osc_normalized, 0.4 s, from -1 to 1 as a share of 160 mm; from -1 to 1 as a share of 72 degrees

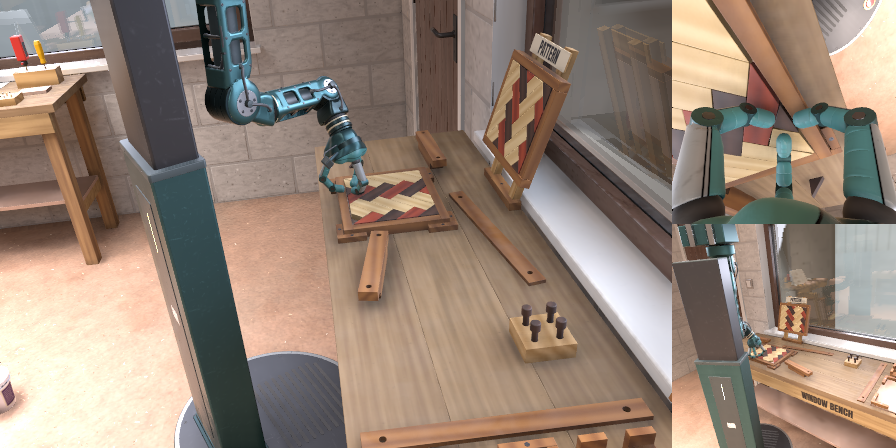R 301 0 824, 4 1 -100, -6 100 1, 25, tips 0 -21 136, 18 10 136, -18 10 136. Base. Camera -354 -1180 1479, 40 78 -48, 86 -50 -10

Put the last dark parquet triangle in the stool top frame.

[0.079, 0.102, 0.227, -0.005, 0.004, 0.125, 0.64, 0.000, 0.000, 0.000, 0.017, 0.008, 0.000, -0.005, 0.007, 0.000, 0.000, 0.000, 0.000]
